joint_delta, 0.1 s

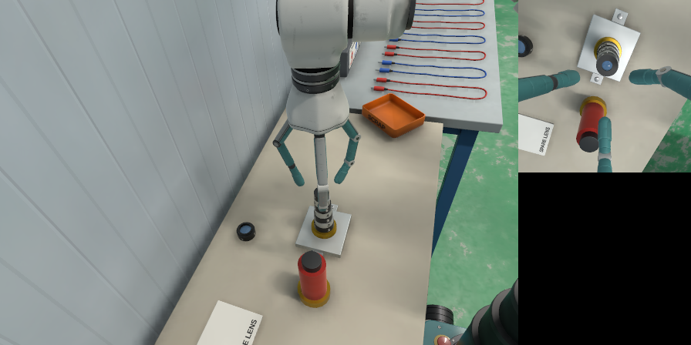R joints 124 31 -101 133 113 -76 -70, 400 -16 162, 0 1 -100, -97 24 0, 59, tips 0 -36 199, 31 18 199, -31 18 199. Torso joints 313. Camera 309 371 614, 32 -63 -71, -94 -31 -15

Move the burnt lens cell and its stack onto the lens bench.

R453524445536411528513500t500500500i501500500m500500500
